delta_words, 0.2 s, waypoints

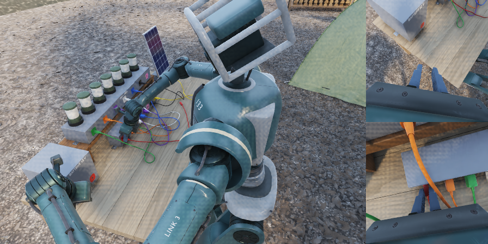R -317 769 894, -35 93 11, 31 0 95, 12. L -327 590 418, -7 88 47, 99 1 13, 25. Base. Camera 813, -3 61 79, 100 5 0

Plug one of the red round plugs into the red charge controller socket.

R right 0 tipaway 0 open 13 L left 1 down 1 tipaway 0 B500500500
